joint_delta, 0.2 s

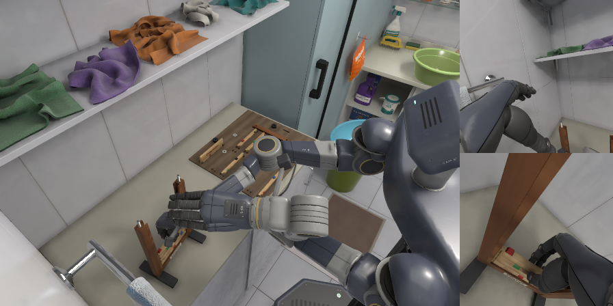R joints -3 79 -96 42 50 -64 77, 682 -7 898, 0 2 -100, 95 -31 -1, 10, tips 15 31 124, 24 56 126, 6 57 125, -10 43 56, -22 42 51. L joints -38 77 24 117 -33 -104 2, 511 125 1321, 62 -34 -71, -78 -34 -52, 96, tips 15 12 123, 21 -106 124, 4 -106 125, -13 -107 122, -28 -104 102. Torso joints 605. Base. Camera 379 486 1852, 13 -70 -70, -98 -18 0

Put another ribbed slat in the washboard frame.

R498499501497501501498490t501506498i500497499m500498499r500500500l500500500 L500500501499501501500500 B500500500
